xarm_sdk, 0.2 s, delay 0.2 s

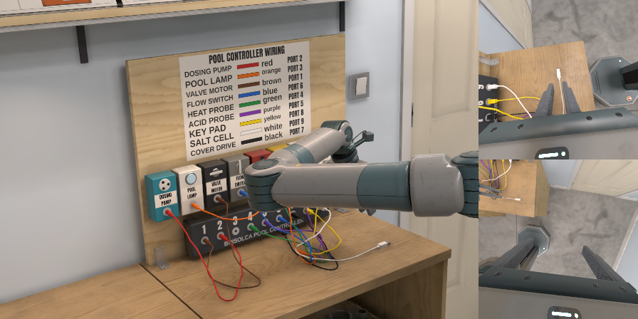R 424 -378 560, 0 0 -100, 0 -100 0, 128. L 578 51 135, 1 -43 -90, -100 -2 0, 23. Base. Camera -643 1184 783, 82 -49 -29, -53 -85 -5
right.set_servo_cartesian([424.1, -378.2, 560.0, -179.9, 0.1, -0.1])
right.set_gripper_position(850)
left.set_servo_cartesian([578.1, 50.6, 134.6, -179.8, -25.4, -88.8])
left.set_gripper_position(152)
base.move(0.0, 0.0, 0.0)

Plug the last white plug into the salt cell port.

right.set_servo_cartesian([424.2, -377.5, 560.1, -179.9, 0.1, -0.1])
left.set_servo_cartesian([577.4, 28.5, 71.0, -180.3, -30.1, -88.6])
